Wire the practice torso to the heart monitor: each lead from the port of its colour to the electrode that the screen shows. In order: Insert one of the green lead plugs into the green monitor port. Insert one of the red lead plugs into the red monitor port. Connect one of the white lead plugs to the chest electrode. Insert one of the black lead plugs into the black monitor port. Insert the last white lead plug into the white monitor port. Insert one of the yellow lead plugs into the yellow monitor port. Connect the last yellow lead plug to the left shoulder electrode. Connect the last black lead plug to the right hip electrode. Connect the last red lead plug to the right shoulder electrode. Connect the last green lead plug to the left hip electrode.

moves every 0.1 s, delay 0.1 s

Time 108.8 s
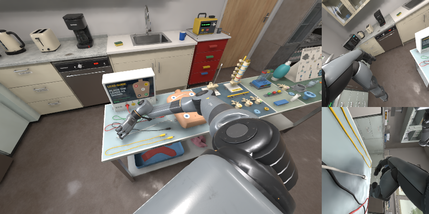C548 R438655340425567500484482403009t517528608i526565609m506544575r487541567e545585334 L371516283499600500558500419096t517513622i529394623m506393625r482393621e383524191 E464547

R498506497
R499503499500499500500
R500502500
R500501500
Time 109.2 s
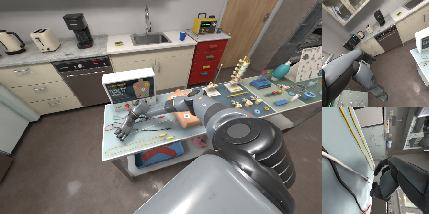C548 R436658338428569493494483402009t517528608i526565609m506544575r487541567e538586334 L371516283500600500558500419096t517513622i529394623m506393625r482393621e383524191 E464547

hold
hold
hold
hold
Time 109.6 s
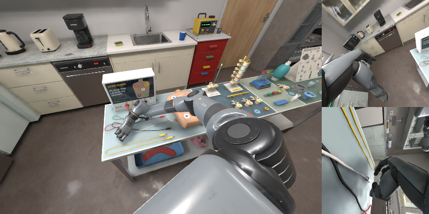C548 R436659338428569493494483402009t517528608i526565609m506544575r487541567e538586334 L371516283500600500558500419096t517513622i529394623m506393625r482393621e383524191 E464547

R500504500500500499500
R500508499
R500510499499500499500
R500510500
R500509500500500499500
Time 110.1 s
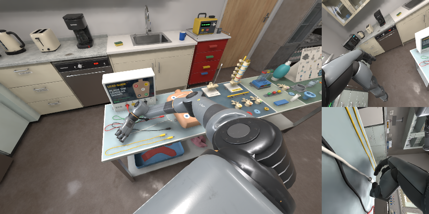C547 R436661338429570492493483402009t517528608i526565609m506544575r487541567e537587334 L371516283500600500558500419096t517513622i529394623m506393625r482393621e383524191 E464547

R500507500
R500505500
R500504500t500503500i500497500
Rt500505500i499495500
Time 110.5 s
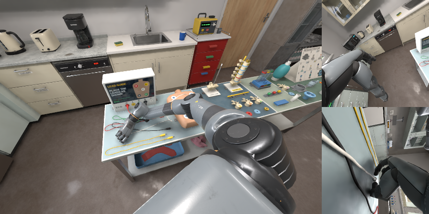C547 R436664338429570492493483402009t517528607i526565609m506544575r487541567e535589333 L371516283500600500558500419096t517513622i529394623m506393625r482393621e383524191 E464547

R500504500
Ri499495500
Ri499496500
Rt500501500
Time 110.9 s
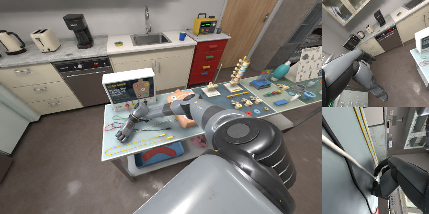C547 R436665338429570492494482402003t517533607i525561608m506544575r487541567e534589333 L371516283500600500558500419096t517513622i529394623m506393625r482393621e383524192 E464547

Rt500499499i500499500
Rt501504497i500495497m500500498r500500498
Rt502510495i499490495m500500497r500500497
Rt502511495i499489495m500500497
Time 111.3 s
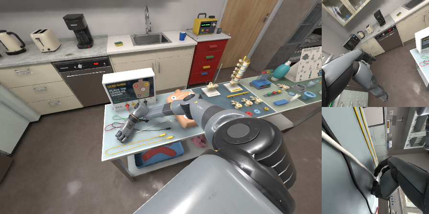C547 R436665338429570492493482402002t517533606i525559607m506544575r487541566e534589333 L371516283500600500558500419096t517513622i529394623m506393625r482393621e383524192 E464547

R501504501i499489495m500500497r500500497
Rt502511496m500500497r500500497
Ri499488495m500500497r500500497
Rm500500497r500500497
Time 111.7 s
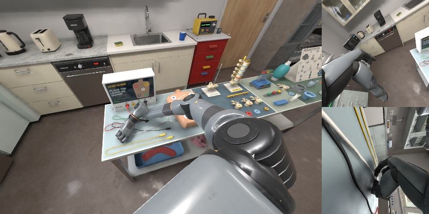C547 R436665338429570492493482402000t517535606i525558607m506544570r487541562e534589333 L371516283500600500558500419096t517513622i529394623m506393625r482393621e383524192 E464547

hold
Ri499488494m500500497r500501497
R500500501500500500500t503514493i499486492m500500497
R500498501t504517491i499483489m500500497
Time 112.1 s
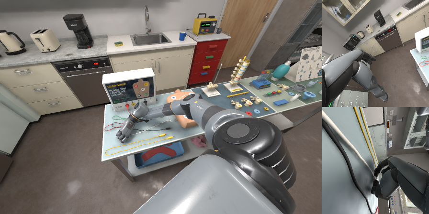C547 R436665338429570492493482402000t517535606i525558608m506544567r487541559e534589333 L371516283499600500558500419096t517513622i529394623m506393625r482393621e383524192 E464547

R501495502500501501500t504518491i499482488m500501498r500501499
R504487506500507502500t504515493i499484490m500501498r500501499
R508479512500515503500t503511495i499488493m500501498r500501498
R512474518499518503500t503509496i499489494r500501499
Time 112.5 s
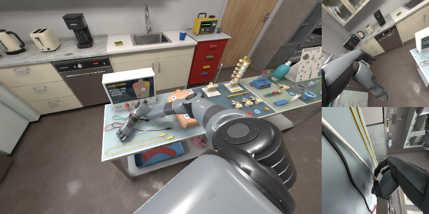C548 R437662339428569495489482402000t516535607i525558609m506545564r486542557e539588333 L371516283500600500558500419096t517513622i529394623m506393625r482393621e384524191 E464547

R515473523499518503500
R518477527499518503500t503508497i499490495
R522484530499518502500t503510496i499490493m500500501
R526490533499519501500
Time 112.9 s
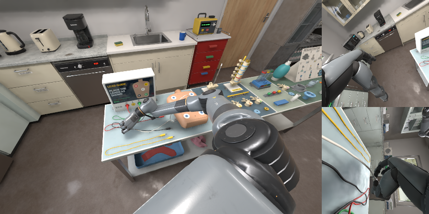C547 R443651349427567514464480409000t516535607i525557609m506546562r486543556e555584334 L371516283500600500558500419096t517513622i529394623m506393625r482393621e383524191 E464547

R529494533499518501500
R530495533499518501500
R530495533500518500500t502509496i499491494
R530495534500519499500
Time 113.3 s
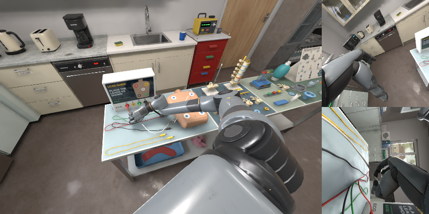C547 R455648364432566532441478422000t516535607i525557609m506546563r486543556e568582330 L371516283500600500558500419096t517513622i529394623m506393625r482393621e383524191 E464547

R530494534499519499500
R530495533499518499500t503510496i499490493
R530496533500518498500t503509497i499491494
R528499532499519497500
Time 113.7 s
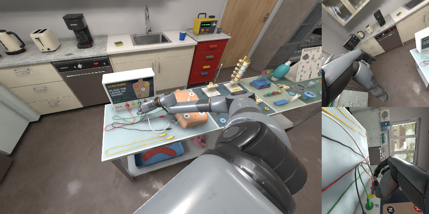C547 R468645379445568549422479441000t516535607i525557609m506546563r486543556e577579326 L371516283500600500558500419096t517513622i529394623m506393625r482393621e383524191 E464547

R524502530499519497500
R518508524499518496500t502510496i499490493
R513514517499518496500t503512495i499488492
R510516514499518495500t503514493i499486490
